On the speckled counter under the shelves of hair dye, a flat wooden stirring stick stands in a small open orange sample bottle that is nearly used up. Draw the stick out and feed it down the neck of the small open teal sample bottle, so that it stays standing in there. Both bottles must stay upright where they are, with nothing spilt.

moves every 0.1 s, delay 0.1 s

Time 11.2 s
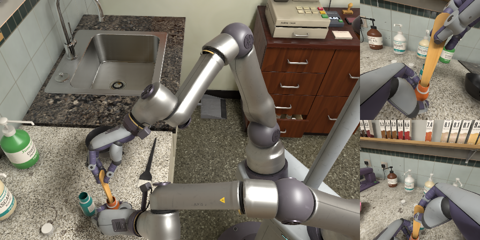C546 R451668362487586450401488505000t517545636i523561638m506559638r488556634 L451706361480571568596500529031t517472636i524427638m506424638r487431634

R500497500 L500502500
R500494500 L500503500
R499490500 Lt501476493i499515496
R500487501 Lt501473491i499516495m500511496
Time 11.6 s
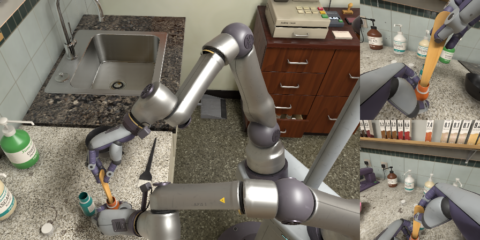C546 R451666362487586450401488505000t517545636i523561638m506559638r488556634 L451706361479571568596500529030t518472637i524427638m506425638r487432634

R500483500 Lt502469489i499518494m500512496
R500479500 Lt502468489i498519494
R500479500 L500501500
R501480500
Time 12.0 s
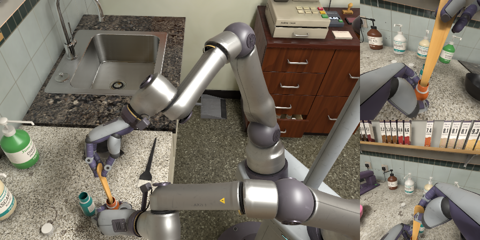C546 R451658362487586450401488505000t517545636i523561638m505559638r488556634 L451706361479571568596500529030t518472636i524427638m505425638r487432634

R500485499
R500491499
R500496499
hold
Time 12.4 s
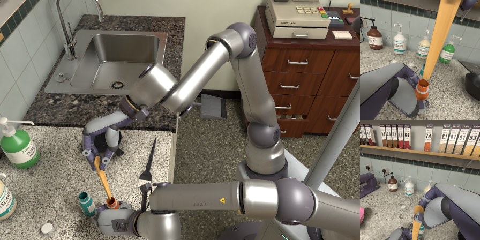C546 R451652362487586450401488505000t517545636i523561638m505559638r488556634 L451706361480571568596500529030t518472636i524427638m505425638r487432634

hold
R498500501 Lt501476493i499514496m500510497
R496499501 Lt500492498i500505499m500503499
R493498501500501501500 Lt500501500i500499500m500499500r500499500
